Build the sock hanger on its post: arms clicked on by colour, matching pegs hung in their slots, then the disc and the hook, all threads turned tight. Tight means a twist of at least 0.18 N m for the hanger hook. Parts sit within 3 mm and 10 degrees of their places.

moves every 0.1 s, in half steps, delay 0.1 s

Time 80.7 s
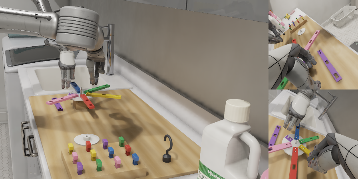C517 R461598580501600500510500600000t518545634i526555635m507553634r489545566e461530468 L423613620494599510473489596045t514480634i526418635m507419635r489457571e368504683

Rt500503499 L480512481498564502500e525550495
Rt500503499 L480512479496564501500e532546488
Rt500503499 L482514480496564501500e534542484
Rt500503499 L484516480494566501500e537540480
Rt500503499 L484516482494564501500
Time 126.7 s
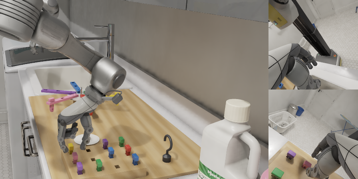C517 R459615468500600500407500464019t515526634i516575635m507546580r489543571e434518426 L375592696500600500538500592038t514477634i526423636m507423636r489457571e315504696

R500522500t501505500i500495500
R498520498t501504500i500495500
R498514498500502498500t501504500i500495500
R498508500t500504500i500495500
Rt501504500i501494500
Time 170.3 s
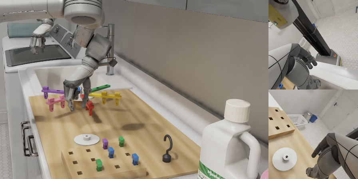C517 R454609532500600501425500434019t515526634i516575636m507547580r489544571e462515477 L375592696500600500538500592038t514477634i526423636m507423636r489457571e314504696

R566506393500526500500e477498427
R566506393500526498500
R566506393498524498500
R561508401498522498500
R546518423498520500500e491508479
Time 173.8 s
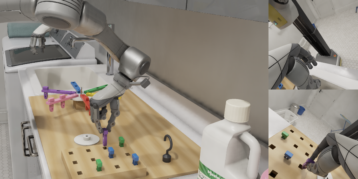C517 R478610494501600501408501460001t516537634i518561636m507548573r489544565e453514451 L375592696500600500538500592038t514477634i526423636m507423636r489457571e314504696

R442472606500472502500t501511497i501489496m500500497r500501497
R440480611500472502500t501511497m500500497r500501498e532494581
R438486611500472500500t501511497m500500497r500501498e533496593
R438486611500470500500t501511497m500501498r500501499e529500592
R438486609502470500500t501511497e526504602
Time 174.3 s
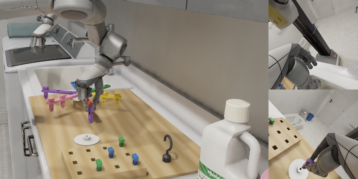C517 R463603523501600500421500438002t516537634i517561636m507548569r489546561e459510467 L375592696500600500538500592038t514477634i526423636m507423636r489457571e314504696

R438486607502472500500t501511497e521504609
R438484609502472502500t501511497e514504613
R438484609502472502500t501511496e507506618
R438486609502472500500t501511496e499504619
R438486607500470500500t501511497e493508622
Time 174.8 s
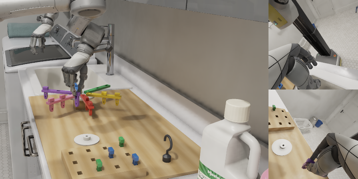C517 R446600553500600500441500419002t516537634i517561636m507549568r489546560e464511496 L375592696500600500538500592038t514477634i526423636m507423636r489457571e314504696

R438484607500470500500t501511497e482506627
R438486607502472500500t501511497e472504626
R438486607502472500500t501511497e465510621
R440484607502472500500t501511497e457512618
R440486605502472500500t501511497e447508616
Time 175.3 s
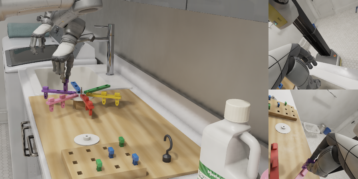C517 R430596583500600499465499406002t516537634i517561636m507549568r489546560e458512529 L375592696500600500538500592038t514477634i526423636m507423636r489457571e314504696

R443490600502472500500t501511497e442510608
R454502579502476500500t501511497e449518586
R469516553502484498500t501511497
R485514522502492498500t501511496
R496506503t501511496
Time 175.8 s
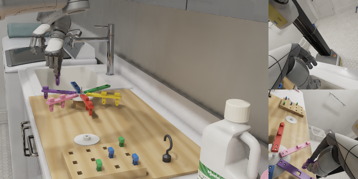C517 R418597605500600499484499401002t516537634i517561636m507549568r489546560e445515554 L375592697500600500538500592038t514477634i526423636m507423636r489457571e314504696

Rt501511497
Rt501511497
Rt500511497
Rt501511497
R499498496t500511497
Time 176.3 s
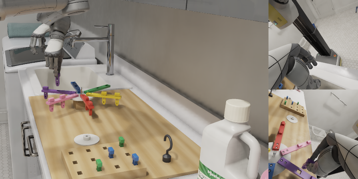C517 R418597605500600500485500401002t516537634i517561636m507549568r489546560e444516555 L375592696500600500538500592038t514477634i526423636m507423636r489457571e314504696

Rt500511497
R499498494t500511497
Rt500511497
Rt500511497
Rt500511496
R500502502t500511496
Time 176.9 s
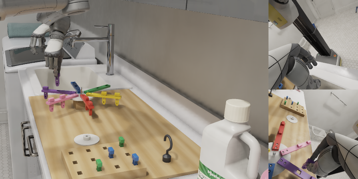C517 R418597604500600500484500401002t516537634i517561636m507549568r489546560e445516555 L375592696500600500538500592038t514477634i526423636m507423636r489457571e314504696

R502510512500504502500t500511497
R502518512t500511497
R499520506t500511497
R498516500t500511497
R499510496t500511497
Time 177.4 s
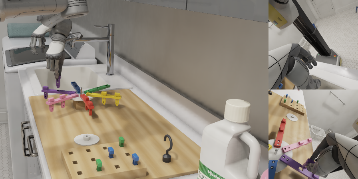C517 R419601607499600499483499402002t516537634i517561635m507549568r489546560e443519556 L375592696500600500538500592038t514477634i526423636m507423636r489457571e314504696

R499506496t500511497
R499508496t500511496
R499510496t500511496
R500510496t500511497
R500508498t500511497
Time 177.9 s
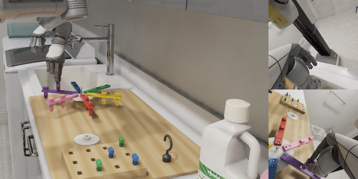C517 R419604607499600500483500402002t516537634i517561635m507549568r489546560e443521557 L375592696500600500538500592038t514477634i526423636m507423636r489457571e314504696

Rt500511497
Rt500511497
Rt500511497
Rt500511497
R499498496t500511497
R499502496t500511497
R498526498t500511496e493518511
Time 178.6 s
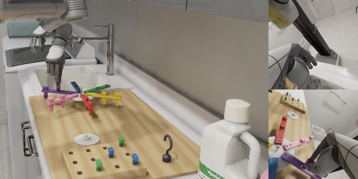C517 R419605607499600500483500401002t516537634i517561635m507549568r489546560e443522557 L375592696500600500538500592038t514477634i526423636m507423636r489457571e314504696

R498550498t500511496e490530513
R498544498t500511497
R498522498t500511497
R499508496t500511497
Rt500511497
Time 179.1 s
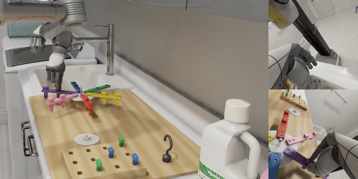C517 R419614607499600500483499402002t516537634i517561635m507549568r489546560e442527558 L375592696500600500538500592038t514477634i526423636m507423636r489457571e314504696

Rt500511497
Rt500511497
Rt500508497i501492497
Rt500503499i501497499
R500500498t500499500i500501500
hold
Rt500499500i500501500
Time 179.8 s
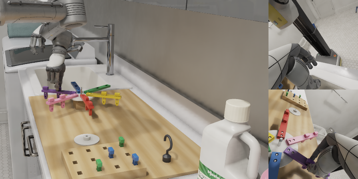C517 R419614607499600500483500402004t516535634i517562636m507549568r489546560e442528558 L375592696500600500538500592038t514477634i526423636m507423636r489457571e314504696

R499498496t500499500
R499492494t499497500i499503500
R501468488500504498500t499494500i499508500m500499503r500499503
R507446477500508500500t499491500i499511500m500499504r500498506
R522454438500514500500m499499508r500497507e539462446
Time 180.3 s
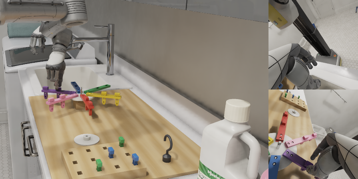C517 R419610606500600500481500402012t515530634i517568636m507548570r489545562e443526557 L375592696500600500538500592038t514477634i526423636m507423636r489457571e314504696

R539476398500520500500t500497500i500505500m499500505r500499506e557468414
R548492377500522500500m500501504r500500505e564482389
R548500373500524502500m500500502r500500503e557488384
R546506375498524502500m500500502e547490383
R544506376498524502500m500500502r500500501e537490384
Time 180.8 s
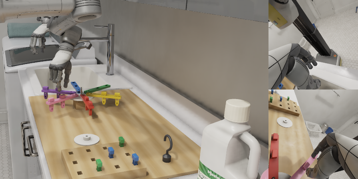C517 R430606579500600501463501407020t514526634i517575636m507548577r489543571e457518533 L376592696500600500538500592038t514477634i526423636m507423636r489457571e315504696

R546504377498524500500m500500502e530492377
R546506375498524500500m500500502e520490375
R546504375498524500500e511492378
R546504377500524502500m500500501e502490375
R548504377500522500500e493488378
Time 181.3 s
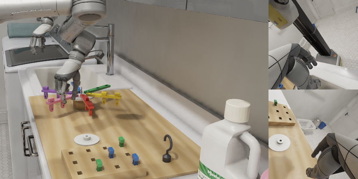C517 R442607547500600501444501417020t514526634i517575636m507547579r489544571e464514499 L375592696500600500538500592038t514477634i526423636m507423636r489457571e314504696

R546506375498522500500e485492381
R545504379498524500500e478492388
R545506379498524500500e471494394
R547504379498524500500e466494401
R548504377498522500500e461492406
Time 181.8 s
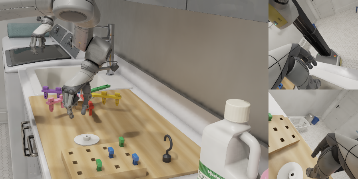C517 R455609515500600501427500432020t514526634i517575636m507547580r489544571e459511466 L375592696500600500538500592038t514477634i526423636m507423636r489457571e314504696

R546506377498522500500e460496416
R546506377498524498500e459498424
R547504379498524498500e462496437
R547504379500522500500e464498447
R545506381500522500500e469504456
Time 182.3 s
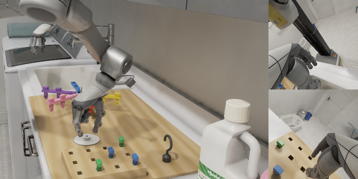C517 R468610482500600501414500449020t514526634i517575636m507547580r489544571e448510443 L375592696500600500538500592038t514477634i526423636m507423636r489457571e314504696

R542508386498522498500e476506467
R535516412498518498500
R523526442498512500500
R511518473498506498500
R503506492498502498500
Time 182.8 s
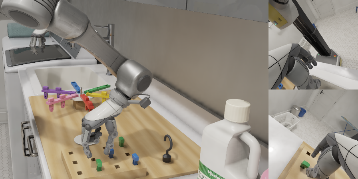C517 R477615459499600501407499464020t514526634i517575636m507547580r489544571e442512435 L375592696500600500538500592038t514477634i526423636m507423636r489457571e314504696

hold
hold
hold
hold
hold
R498500502
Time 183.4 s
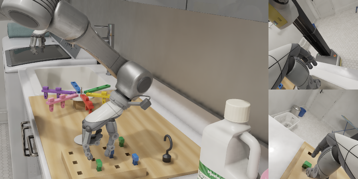C517 R477615459500600500407500464020t514526634i517575636m507547580r489544571e442512435 L375592696500600500538500592038t514477634i526423636m507423636r489457571e314504696

hold
hold
hold
hold
Re497520492
Re494532485
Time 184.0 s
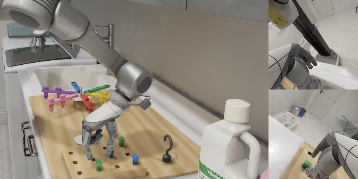C517 R477615459500600500407500464020t514526634i517575636m507547580r489544571e442512435 L375592696500600500538500592038t514477634i526423636m507423636r489457571e314504696

Re490534483
Re494532487
Ri500499500e494536487
R498506500t501504500i500495500
R498518500500502500500t501505500i500494500
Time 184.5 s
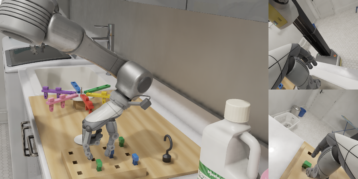C517 R477615459500600500407500464019t515526634i517575636m507547580r489544571e439520430 L375592696500600500538500592038t514477634i526423636m507423636r489457571e314504696

R498522500i500494500
R498520500t501504500i500494499
R498512500i500494499
Rt500503500i500495500
R496500500t500504500i500496500
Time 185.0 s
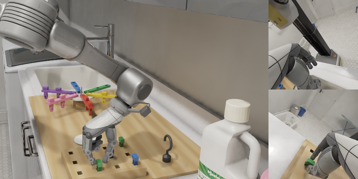C517 R477620459500600500406500465008t516532634i517565635m507547580r489544571e440523431 L375592696500600500538500592038t514477634i526423636m507423636r489457571e315504696

Ri501496500
Rt501504500i501495500
Rt500501500i500499500
Rt500505498i500496498m500500499r500500499
Rt501509497i501492496m500500496r500500497
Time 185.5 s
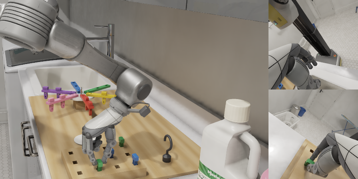C517 R477620459500600500406500465004t516535634i517562636m507547580r489544571e440524431 L375592696500600500538500592038t514477634i526423636m507423636r489457571e315504696

R498492498t501511497i502490496
R498482498t501510497m500500497r500500497
R498462502500504500500t501510497m500500497r500500497
R497440506500512500500t500510497m500500497r500500497
R497440528500530500500t500510497m500500497r500500497
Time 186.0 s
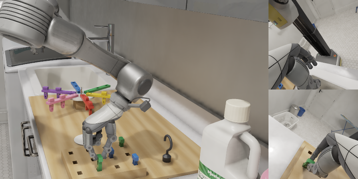C517 R477615459500600500406500467002t516537634i518561635m507548574r489544567e439522430 L375592696500600500538500592038t514477634i526423636m507423636r489457571e315504696

R497454560500548500500t501510497m500500497r500501497
R498472582500558500500
R499484591502562500500t501510497m500500497r500501497
R496490594502564500500
R494492594502564500500t501510497m500501497r500501498
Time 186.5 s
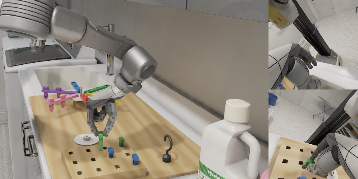C517 R477606477501600500401501513002t516537634i518561635m507548570r489545562e440519431 L375592696500600500538500592038t514477634i526423636m507423636r489457571e315504696

R495492592502564500500
R495492592504564500500e507496509
R494492594504564500500e509492511
R496492594502564500500
R496492594502564500500
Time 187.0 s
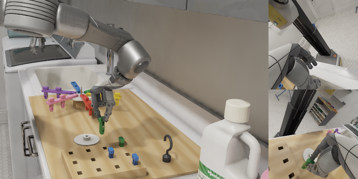C517 R476604502500600499424500565002t516537634i518561635m507549568r489546561e441518434 L375592696500600500538500592038t514477634i526423636m507423636r489457571e314504696

R497492592502564498500
R495492592502564498500
R495492592502564498500
R496492592502564498500e515484522
R497492590504562499500
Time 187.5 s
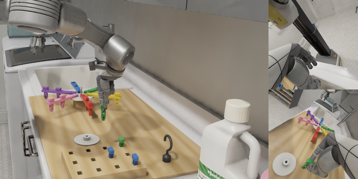C517 R476602527500600498472502596002t516537634i518561635m507549568r489546561e443516436 L375592696500600500538500592038t514477634i526423636m507423636r489457571e314504696

R495490588504560499500
R491492586502556498500e525526529
R492492584502556498500e527560530
R493492586504560497500e530574536
R495492592504562497500e539576557
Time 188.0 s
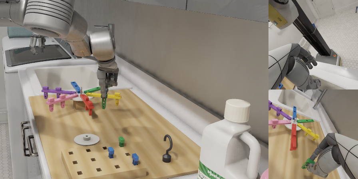C517 R475600549499600498525502597002t516537634i518561635m507549568r489546561e449519443 L375592696500600500538500592038t514477634i526423636m507423636r489457571e314504696

R496490596504564497500
R496490594502564498500
R494492594502564498500
R496490594500564498500
R494492594500564498500
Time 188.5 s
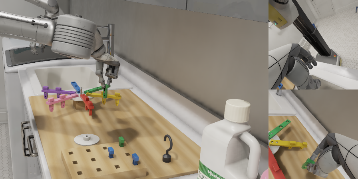C517 R475598574499600500574501567002t516537634i518561635m507549568r489546561e459536464 L375592696500600500538500592038t514477634i526423636m507423636r489457571e314504696

R494492594500562498500e521524652
R494492594500564498500
R495490592500564498500e498504657
R495490592498562498500e487498656
R495490592498562498500e474500656
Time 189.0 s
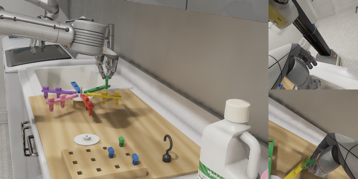C517 R474596599499600501599501515002t516537634i518561635m507549568r489546561e464542502 L375592696500600500538500592038t514477634i526423636m507423636r489457571e314504696

R495492592500564498500e461502654
R495492592500564498500e450470655
R493492592498564498500e434448655
R493496586498560498500e421446651
R495506570500554498500e415466634
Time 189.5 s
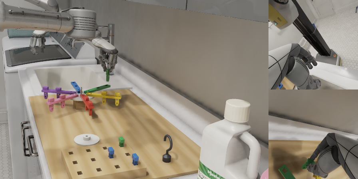C517 R474594624499600499591501458002t516537634i518561635m507549568r489546561e453536541 L375592696500600500538500592038t514477634i526423636m507423636r489457571e314504696

R496514550502542496500e421496601
R497508524502522496500e450508558
Re479506526
hold
R501496494502500500500
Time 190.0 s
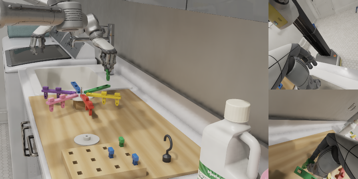C517 R473597633500600500578500437002t516537634i518561635m507549568r489546561e439532561 L375592696500600500538500592038t514477634i526423636m507423636r489457571e314505695

R494502497500502500500
R490508501498504500500
R486516502498506502500
R490520499
R497518496
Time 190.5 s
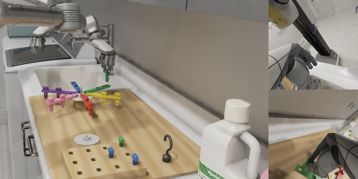C517 R472600634499600499576500435002t516537634i518561635m507549568r489546561e437533563 L375592697500600500538500592038t514477634i526423636m507423636r489457571e314504695

R501510494
R499502494
R497500496
R497502496
R499506496
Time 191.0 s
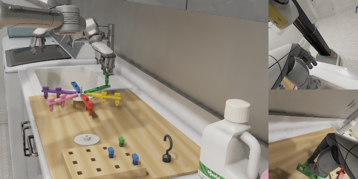C517 R472602634499600499576500435002t516537634i518561635m507549568r489546561e436535564 L375592696500600500538500592038t514477634i526423636m507423636r489457571e314504695

R499508496
R499510496
R499510496
hold
hold
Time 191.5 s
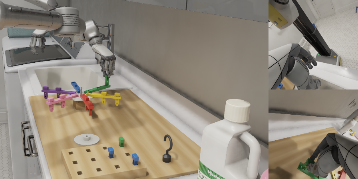C517 R472605634499600499576500435002t516537634i518561635m507549568r489546561e436537564 L375592696500600500538500592038t514477634i526423636m507423636r489457571e314504695

hold
hold
hold
R497496492
hold
hold
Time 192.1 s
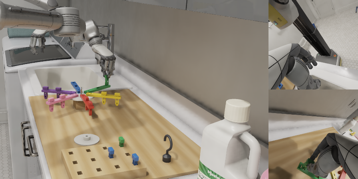C517 R472605634499600499576500435002t516537634i518561635m507549568r489546561e436537564 L375592696500600500538500592038t514477634i526423636m507423636r489457571e314504695

hold
R497526496e484514514
R497552496e475516519
R498544498
R500520496500498498500
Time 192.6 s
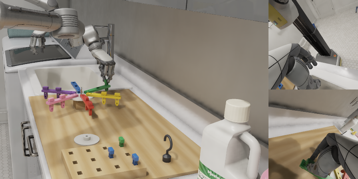C517 R472612634499600499576500435002t516537634i518561635m507549568r489546561e435539565 L375592696500600500538500592038t514477634i526423636m507423636r489457571e314504696

R497508494
Rt499503499r500501500
Rt499504499
R499500496t499504499
Rt499504499
R499502496t499499500i500502500m500500502r500499502
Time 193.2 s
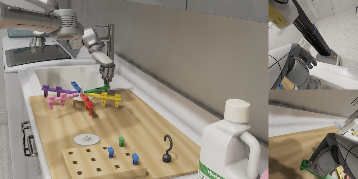C517 R472613634500600499576500435000t517542632i519555633m507549568r489547561e434540565 L375592696500600500538500592038t514477634i526423636m507423636r489457571e314504696

Rt498490501i498512502m500499505r500499506
Rt497485502i497518503m500497509r500496508
Rt497484502i498516502m500499509r500498508
Rt498488501
R497492496t499496500m499500502
